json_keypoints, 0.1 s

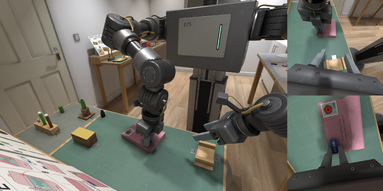R 512 -47 847, -1 -16 -99, -100 1 1, 20. L 448 132 926, -15 -72 -67, -98 20 0, 60. Camera 839 213 1265, -69 -56 -46, -59 80 -8
{"right": {"points": [512.9, -27.3, 965.3, 531.8, -46.9, 846.7, 491.9, -46.4, 847.0]}, "left": {"points": [465.9, 218.7, 1006.9, 408.7, 139.9, 926.2, 487.1, 123.8, 926.1]}}

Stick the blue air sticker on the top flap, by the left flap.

{"right": {"points": [513.1, -27.3, 963.3, 530.8, -46.8, 844.7, 492.9, -45.6, 845.0]}, "left": {"points": [465.8, 218.8, 1007.0, 408.6, 140.0, 926.2, 487.0, 123.9, 926.1]}}
